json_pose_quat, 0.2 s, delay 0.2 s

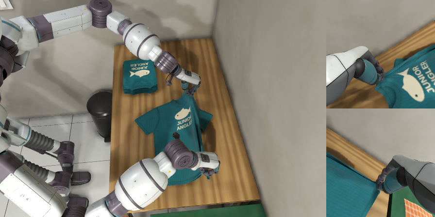R 869 -270 117, 2 0 -100, 100 -1 2, 0, tips 22 49 154, 31 66 156, 4 59 152. L 869 155 119, 4 -1 -100, -100 -1 -4, 0, tips 20 -51 153, 30 -60 154, 3 -60 154. Base. Camera 684 -688 1181, 2 58 -81, 100 -9 -3
{"right": {"position": [0.869, -0.270, 0.117], "rotation": [0.010, 0.709, 0.705, 0.008], "gripper": 0.000, "thumb": [0.022, 0.049, 0.154], "index": [0.031, 0.066, 0.156], "middle": [0.004, 0.059, 0.152]}, "left": {"position": [0.869, 0.155, 0.119], "rotation": [0.012, -0.710, 0.704, -0.016], "gripper": 0.000, "thumb": [0.020, -0.051, 0.153], "index": [0.030, -0.060, 0.154], "middle": [0.003, -0.060, 0.154]}, "base": [0.000, 0.000, 0.000]}

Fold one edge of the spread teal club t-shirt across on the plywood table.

{"right": {"position": [0.869, -0.271, 0.124], "rotation": [0.009, 0.710, 0.705, 0.007], "thumb": [0.027, 0.090, 0.134], "index": [0.028, 0.036, 0.142], "middle": [0.007, 0.050, 0.148]}, "left": {"position": [0.869, 0.155, 0.125], "rotation": [0.012, -0.710, 0.704, -0.015], "thumb": [0.027, -0.089, 0.134], "index": [0.028, -0.035, 0.142], "middle": [0.007, -0.048, 0.148]}}
